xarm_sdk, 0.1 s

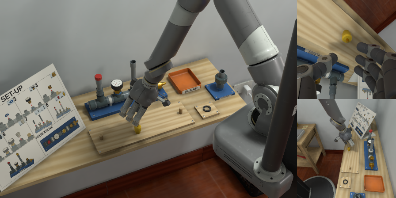R 557 159 101, 27 20 -94, -36 93 9, 39, tips 0 -32 176, 30 30 178, 0 30 178, -30 31 178. Base. Camera -484 941 1395, 56 -46 -68, -64 -77 -1
arm.set_servo_cartesian([556.7, 158.8, 100.8, 174.3, 19.0, -160.7])
arm.set_gripper_position(220)
arm.move_thumb(0.0, -32.3, 175.7)
arm.move_index(30.3, 30.1, 178.0)
arm.move_middle(0.0, 30.5, 178.2)
arm.move_ring(-30.3, 30.5, 178.1)
base.move(0.0, 0.0, 0.0)

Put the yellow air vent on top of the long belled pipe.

arm.set_servo_cartesian([547.7, 157.0, 91.0, 174.0, 18.5, -160.9])
arm.set_gripper_position(223)
arm.move_thumb(0.0, -32.7, 176.0)
arm.move_index(30.3, 30.1, 177.9)
arm.move_middle(0.0, 30.5, 177.9)
arm.move_ring(-30.3, 30.4, 178.2)
base.move(-0.1, 0.0, 0.0)
